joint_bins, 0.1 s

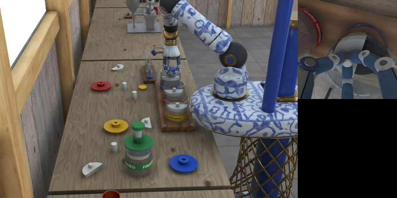R joints 25 53 -53 104 50 64 7, 273 -360 893, -1 21 -98, -31 -93 -20, 9, tips 0 -12 146, 11 6 146, -11 7 146. Torso joints 576. Base. Camera 472 1508 1749, -4 -88 -47, -100 5 0

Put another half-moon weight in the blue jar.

131 129 129 126 128 131 127 0 128 121 133 136 133 136 120 133 136 128 128 128 128
